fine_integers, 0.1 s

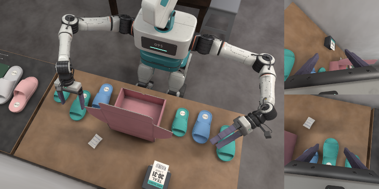R 580 -359 111, 34 3 -94, 7 -100 0, 109. L 567 412 205, 68 -60 -43, 17 -43 88, 114. Base. Camera 870 191 1178, -40 -17 -90, -33 94 -3
58040,-35854,11055,-30781,-994,-5431,10902,56747,41230,20514,19730,6454,6658,11401,0,0,0

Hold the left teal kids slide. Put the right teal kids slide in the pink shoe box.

58046,-35878,11015,-30807,-1076,-5449,10902,54728,45014,16554,24205,4962,6917,11101,-10,1,1
